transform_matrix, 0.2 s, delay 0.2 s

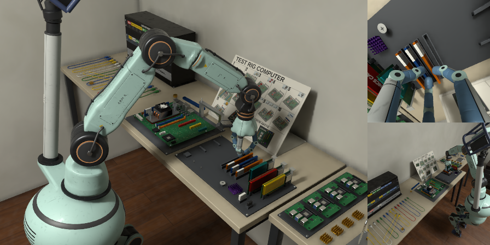R 464 -197 67, 0 0 -100, 87 50 0, 17, tips 0 -17 146, 15 9 146, -14 8 146. Base. Camera -385 -991 891, 50 69 -52, 81 -59 0
matrix: -0.499 0.867 -0.001 0.464 0.867 0.499 -0.003 -0.197 -0.002 -0.002 -1.000 0.067; gripper: 0.017; thumb: 0.000 -0.017 0.146; index: 0.015 0.009 0.146; middle: -0.014 0.008 0.146
base: 0.000 0.000 0.000

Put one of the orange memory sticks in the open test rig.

matrix: -0.499 0.867 0.002 0.464 0.867 0.499 -0.006 -0.197 -0.006 -0.002 -1.000 0.058; index: 0.015 0.008 0.146
